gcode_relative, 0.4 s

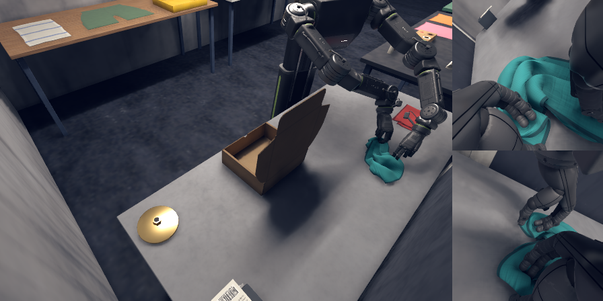R 524 81 22, 0 0 -100, 95 -31 0, 29, tips 13 19 104, 20 60 105, 5 60 105, -9 34 56, -18 33 50. L 632 77 22, 0 0 -100, -41 91 0, 28, tips 12 -19 104, 20 -60 106, 5 -60 105, -8 -34 56, -18 -33 50. Base. Camera 1104 -864 796, -66 22 -71, 31 95 1

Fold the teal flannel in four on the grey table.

T1 G91 G1 X0.6 Y0.4 Z-3.7 A0.0 B0.1 C0.0 S28.6
T2 G91 G1 X-0.9 Y-0.4 Z-3.2
